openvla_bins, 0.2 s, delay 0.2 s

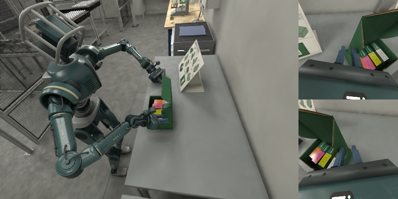R 86 107 820, 80 1 60, 49 57 -66, 23. L 118 -117 1044, 71 71 -7, -64 59 -48, 20. Base. Camera 1701, -11 -71 -69

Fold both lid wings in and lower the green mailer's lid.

130 127 128 126 121 121 81 129 128 128 130 135 137 81 128 128 128
